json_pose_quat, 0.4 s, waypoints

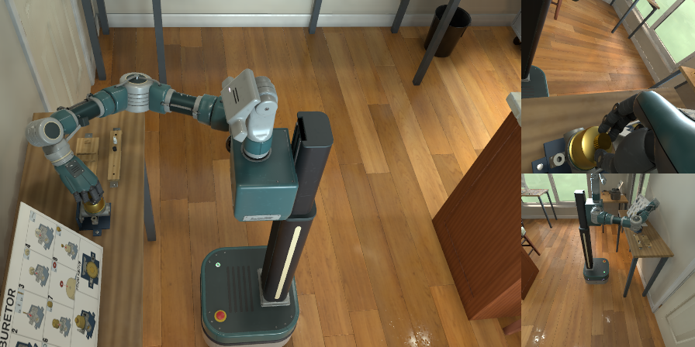R 505 9 982, 0 2 -100, -72 69 2, 17, tips 14 30 124, 23 63 125, 6 61 125, -10 40 66, -22 39 59. Base. Camera 218 815 2193, -13 -58 -81, -99 9 9
{"arm": {"position": [0.505, 0.009, 0.982], "rotation": [0.003, -0.392, 0.920, 0.010], "gripper": 0.017, "thumb": [0.014, 0.030, 0.124], "index": [0.023, 0.063, 0.125], "middle": [0.006, 0.061, 0.125], "ring": [-0.010, 0.040, 0.066], "little": [-0.022, 0.039, 0.059]}, "base": [0.000, 0.000, 0.000]}

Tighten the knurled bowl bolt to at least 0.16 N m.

{"arm": {"position": [0.504, 0.007, 0.982], "rotation": [-0.002, 0.033, 0.999, 0.006], "gripper": 0.000, "thumb": [0.017, 0.044, 0.121], "index": [0.022, 0.056, 0.123], "middle": [0.006, 0.054, 0.123], "ring": [-0.010, 0.040, 0.061], "little": [-0.020, 0.040, 0.055]}}
